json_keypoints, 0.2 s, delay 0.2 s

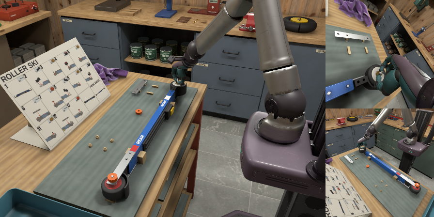R 484 -320 59, 0 0 -100, 71 -71 0, 5, tips 18 33 106, 18 60 108, 6 45 63, -10 43 56, -22 41 51. Base. Camera 176 784 676, 27 -79 -55, -94 -33 1
{"arm": {"points": [484.5, -319.9, 179.2, 475.6, -311.2, 59.2, 493.2, -328.8, 59.2], "thumb": [18.5, 32.6, 106.2], "index": [18.3, 59.9, 107.7], "middle": [6.2, 45.3, 62.6], "ring": [-9.9, 42.9, 55.6], "little": [-21.8, 41.5, 50.9]}, "base": [0.0, 0.0, 0.000]}

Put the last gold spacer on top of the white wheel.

{"arm": {"points": [484.7, -320.2, 178.0, 473.8, -309.7, 58.0, 495.3, -331.2, 58.0], "thumb": [18.5, 27.8, 106.0], "index": [17.6, 64.2, 107.8], "middle": [6.3, 44.5, 63.1], "ring": [-10.0, 43.1, 55.2], "little": [-21.4, 41.5, 50.9]}, "base": [0.1, 0.0, 0.000]}
